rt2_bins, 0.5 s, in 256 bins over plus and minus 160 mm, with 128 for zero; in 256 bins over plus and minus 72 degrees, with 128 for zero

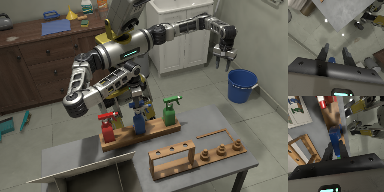R 278 -90 242, 0 0 -100, -95 32 0, 21. L 369 410 279, 0 0 -100, -94 -33 0, 44. Base. Camera 1077 -529 1101, -64 39 -67, 57 82 -6

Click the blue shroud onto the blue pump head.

0 134 132 119 128 128 129 218 128 128 128 128 128 128 154 128 128 128
